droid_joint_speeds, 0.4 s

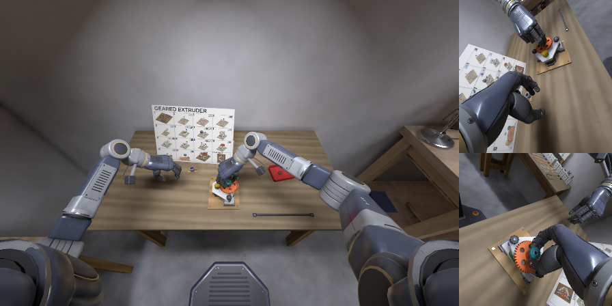R joints 19 57 -79 62 92 -73 -78, 468 5 99, 0 1 -100, -37 93 0, 22, tips 14 28 124, 23 64 125, 6 65 126, -10 42 56, -22 42 51. L joints 65 47 -71 81 77 -80 -65, 477 259 128, 0 0 -100, -35 94 0, 39, tips 15 -20 124, 24 -74 126, 6 -73 125, -10 -40 66, -22 -39 60. Torso joints 716. Base. Head 0 50. Camera 111 1 733, 64 0 -77, 0 -100 0

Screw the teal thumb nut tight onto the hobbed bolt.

[-0.09, 0.04, 0.03, -0.12, 0.05, -0.12, -0.21, 0.92, 0.002, -0.010, 0.001, 0.003, 0.003, 0.001, 0.000, 0.003, 0.001, 0.000, 0.000, 0.000, 0.000, 0.000, 0.000, 0.01, 0.00, 0.00, 0.01, 0.00, 0.00, 0.00, 0.60, 0.000, 0.000, 0.000, 0.000, 0.000, 0.000, 0.000, 0.000, 0.000, 0.000, 0.000, 0.000, 0.000, 0.000, 0.000, 0.000, 0.000, 0.000, 0.000, 0.00, 0.00]
